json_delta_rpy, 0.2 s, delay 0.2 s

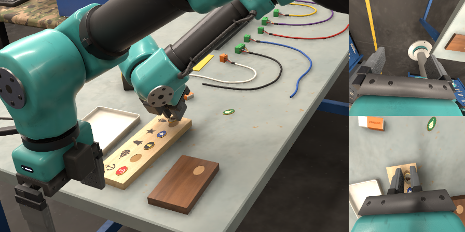R 740 -33 869, -3 -49 -87, -100 4 1, 17. L 629 419 1004, 0 0 -100, 0 -100 0, 94. Camera 198 801 1452, 47 -72 -52, -86 -50 -9

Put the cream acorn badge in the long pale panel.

{"right": {"position": {"x": 0.7, "y": 0.0, "z": -0.3}, "grip": 0.15}}
